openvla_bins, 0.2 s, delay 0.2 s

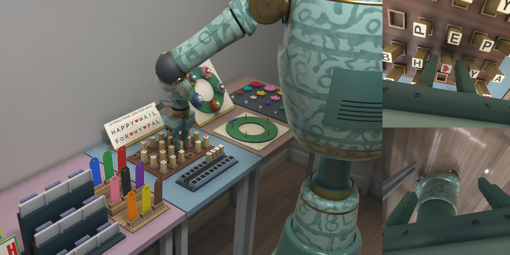R 626 -8 1749, -1 87 49, 99 6 -8, 110. L -40 60 1714, -1 87 49, 67 -36 66, 32. Base. Camera 924, 1 -87 -49

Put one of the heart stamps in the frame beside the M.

128 128 128 128 128 128 255 128 128 128 128 128 128 0 128 128 128
